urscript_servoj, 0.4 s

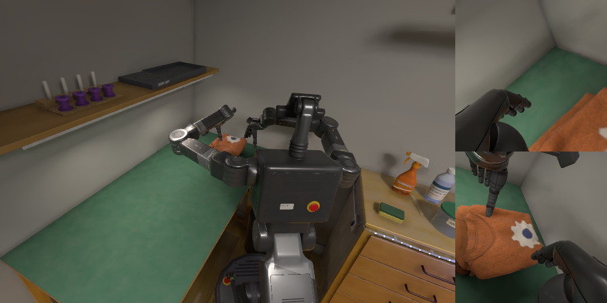R joints 107 14 -83 102 -115 83 -107, 491 75 154, -2 5 -100, 95 30 0, 96, tips 15 -12 123, 21 104 125, 4 107 125, -12 107 122, -28 105 102. L joints 95 47 -73 99 51 -101 93, 590 283 124, 9 -8 -99, -67 -74 0, 96, tips 17 11 124, 21 -105 124, 4 -106 125, -13 -106 121, -28 -104 102. Torso joints 187. Base. Camera -639 358 776, 84 -12 -52, -9 -99 8
servoj([1.8735, 0.2405, -1.4479, 1.7846, -1.9994, 1.4417, -1.8647]) # right
rq_move(0) # right
set_thumb([0.015, -0.012, 0.123]) # right
set_index([0.021, 0.104, 0.125]) # right
set_middle([0.004, 0.107, 0.125]) # right
set_ring([-0.012, 0.107, 0.122]) # right
set_little([-0.028, 0.105, 0.102]) # right
servoj([1.6495, 0.8206, -1.2793, 1.7364, 0.8846, -1.7642, 1.6292]) # left
rq_move(0) # left
set_thumb([0.017, 0.011, 0.124]) # left
set_index([0.021, -0.105, 0.124]) # left
set_middle([0.004, -0.106, 0.125]) # left
set_ring([-0.013, -0.106, 0.121]) # left
set_little([-0.028, -0.104, 0.102]) # left
set_torso([0.187])
set_base([0.000, 0.000, 0.0000])

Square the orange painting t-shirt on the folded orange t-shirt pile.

servoj([1.8634, 0.2295, -1.4427, 1.7217, -1.9846, 1.4478, -1.8361]) # right
rq_move(61) # right
set_thumb([0.015, 0.004, 0.124]) # right
set_index([0.021, 0.092, 0.125]) # right
set_middle([0.004, 0.089, 0.125]) # right
set_ring([-0.012, 0.089, 0.122]) # right
set_little([-0.028, 0.096, 0.106]) # right
servoj([1.6512, 0.8325, -1.2707, 1.7249, 0.8975, -1.7126, 1.5482]) # left
rq_move(76) # left
set_thumb([0.015, -0.007, 0.125]) # left
set_index([0.021, -0.085, 0.125]) # left
set_middle([0.004, -0.088, 0.125]) # left
set_ring([-0.013, -0.086, 0.121]) # left
set_little([-0.027, -0.092, 0.108]) # left
set_base([0.000, 0.000, -0.0003])
